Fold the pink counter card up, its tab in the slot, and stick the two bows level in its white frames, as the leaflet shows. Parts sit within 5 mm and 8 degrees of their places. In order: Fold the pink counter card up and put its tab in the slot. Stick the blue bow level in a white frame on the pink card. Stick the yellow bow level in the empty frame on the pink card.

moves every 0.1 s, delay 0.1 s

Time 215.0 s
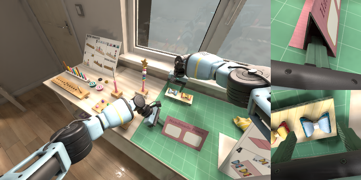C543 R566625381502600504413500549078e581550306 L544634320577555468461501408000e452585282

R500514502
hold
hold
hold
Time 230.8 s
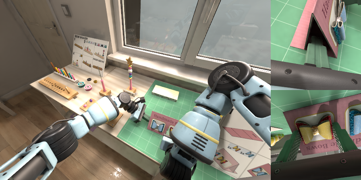C543 R550628306536555575410500543061e571547308 L525634328578555472466501406000e438587282

R501502503500500500517
hold
R500501501
hold
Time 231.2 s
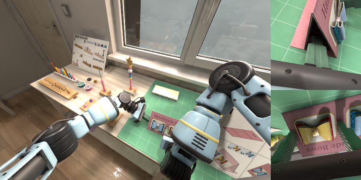C543 R550628307536555576410500543078e571547308 L525634328578555472466501406000e438587282

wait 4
R499501501
hold
hold
hold
R497491495 L498507499
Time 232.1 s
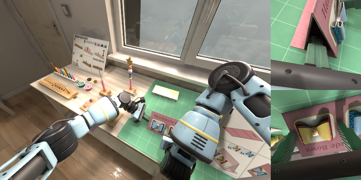C543 R550628307536555576410500543078e571547308 L525634328578555472466501406000e438586282

R494482489 L498500501
R493478486e489488501 L491497505
R493477486e481481501 L483495509
R493477486e476479499 L478493510
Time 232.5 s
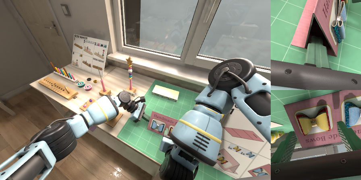C544 R548622302536555575410500543078e569544307 L524634328577558472466500406000e437585282

R492480487500501500500e479481499 L478491508
R495489492e486488499 L478485505
L480480501500500500540
L483479499
